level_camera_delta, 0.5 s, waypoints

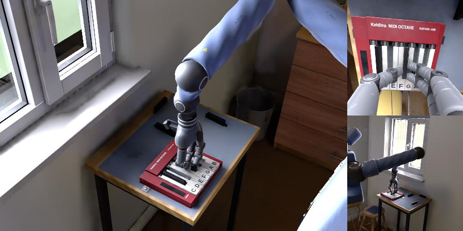R 75 1043 983, 8 100 -1, 52 -3 85, 8, tips 0 -16 176, 15 14 178, -15 14 178. Base. Camera 1098, 1 65 76, 100 -2 0

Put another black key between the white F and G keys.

R500500500500500500509t500496500i500505500m500505500 B500500500
